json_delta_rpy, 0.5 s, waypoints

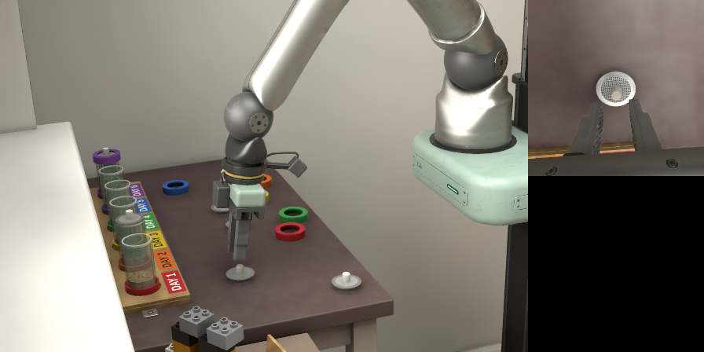R 564 184 52, 14 0 -99, 0 100 0, 26. Camera 842 1423 659, -24 -90 -36, -96 28 -5

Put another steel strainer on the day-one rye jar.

{"arm": {"position": {"x": 0.0, "y": 0.4, "z": -28.0}, "rotation": {"roll": 0.2, "pitch": 0.3, "yaw": 0.0}}}
